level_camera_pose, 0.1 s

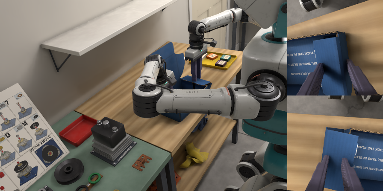R 170 674 1104, -4 100 -2, -67 -4 -74, 28. L 17 698 933, 17 97 18, -66 25 -71, 52. Base. Camera 761, -8 56 83, 99 15 0
R543669526496600498433496426028 L504675483517597518434525429052 B500500500

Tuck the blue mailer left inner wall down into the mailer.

R543673527499600500433500426028 L504678483504600504432506427047
